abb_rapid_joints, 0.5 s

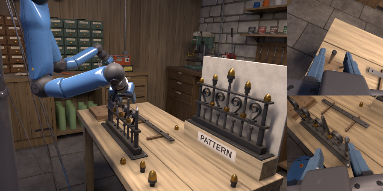R joints 44 -6 116 53 -106 -77, 413 -297 301, 48 60 -64, 78 -63 0, 54. L joints 23 15 99 6 -69 -8, 630 426 327, 68 18 -71, 26 -97 0, 40. Torso joints 831. Base. Camera 28 -1182 573, 45 85 -25, 89 -46 3
T_ROB_R: MoveAbsJ [43.6,-5.9,116.0,52.8,-106.1,-76.9], vmax, fine, tool0;
T_ROB_R: g_MoveTo 53.8;
T_ROB_L: MoveAbsJ [23.2,14.6,99.0,6.4,-69.4,-8.2], vmax, fine, tool0;
T_ROB_L: g_MoveTo 40.1;
Set_torso [830.6];
Set_base [0.0,0.0,0.0];

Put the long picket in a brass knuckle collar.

T_ROB_R: MoveAbsJ [43.5,-5.9,116.0,52.8,-106.0,-76.9], vmax, fine, tool0;
T_ROB_L: MoveAbsJ [22.9,15.6,94.1,6.3,-65.6,-8.3], vmax, fine, tool0;
Set_base [0.1,-0.1,0.0];
